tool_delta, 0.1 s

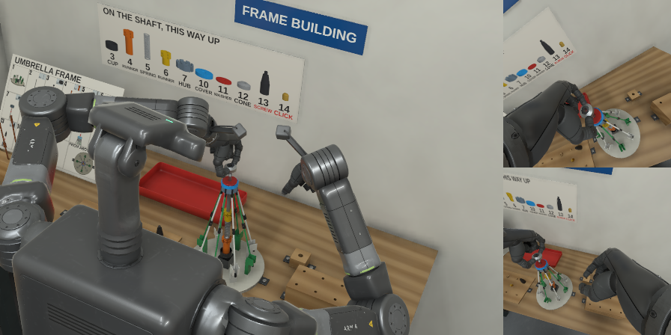R 137 866 1114, -43 87 26, 52 0 86, 5, tips 15 32 124, 16 61 125, 6 43 74, -10 41 66, -22 40 59. L 7 930 1245, 14 99 -7, -43 0 -90, 14, tips 17 -27 106, 17 -66 108, 6 -45 63, -10 -42 56, -22 -42 51. Base. Camera 1247, 4 59 80, 100 -6 0

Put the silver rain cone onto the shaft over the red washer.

R500500500500500500501t500500500i500500500m500500500r500500500l500500500 L501502502500500500486t500496498i501507497m500500500r500500500l501501501 B500500500
